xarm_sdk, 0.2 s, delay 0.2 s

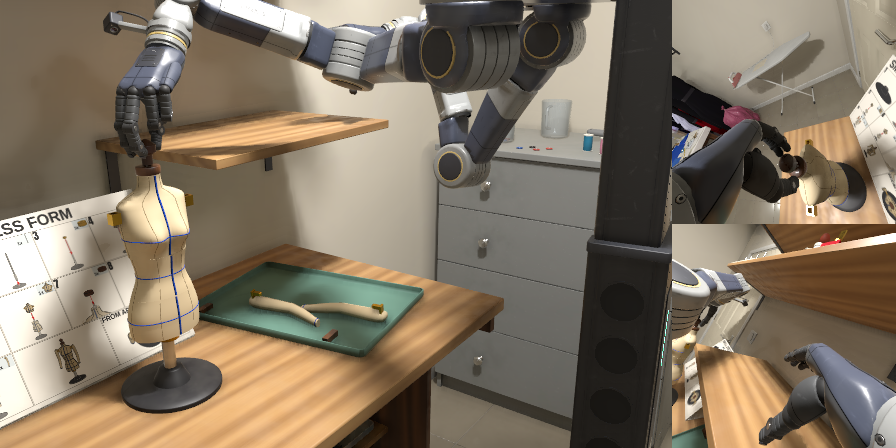R 485 -98 465, 38 55 -74, 57 49 66, 96, tips 15 -12 123, 21 106 124, 4 106 125, -13 107 122, -28 104 102. L 500 392 396, 0 0 -100, 29 -96 0, 37, tips 15 -21 125, 23 -73 126, 6 -73 126, -10 -40 66, -21 -39 60. Base. Camera -227 1043 560, 51 -81 -30, -85 -52 -3
right.set_servo_cartesian([484.6, -98.0, 465.0, 138.4, -7.1, 137.2])
right.set_gripper_position(850)
right.move_thumb(14.9, -12.0, 123.1)
right.move_index(21.1, 105.6, 124.2)
right.move_middle(4.0, 106.3, 125.3)
right.move_ring(-12.5, 106.7, 121.6)
right.move_little(-28.1, 104.4, 102.2)
left.set_servo_cartesian([499.8, 392.2, 396.2, -179.8, 0.0, 17.1])
left.set_gripper_position(328)
left.move_thumb(15.4, -21.0, 124.8)
left.move_index(23.4, -72.9, 125.6)
left.move_middle(6.4, -73.2, 125.9)
left.move_ring(-9.5, -40.1, 66.2)
left.move_little(-21.0, -38.7, 59.8)
base.move(0.0, 0.0, 0.0)

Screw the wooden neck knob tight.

right.set_servo_cartesian([484.5, -96.7, 465.0, 138.4, -7.1, 137.3])
left.set_servo_cartesian([499.7, 394.4, 395.7, -180.0, 0.3, 49.2])
left.set_gripper_position(330)
left.move_thumb(15.3, -21.2, 124.8)
left.move_index(23.4, -72.8, 125.7)
left.move_ring(-9.6, -40.1, 66.2)
left.move_little(-20.8, -38.7, 59.9)
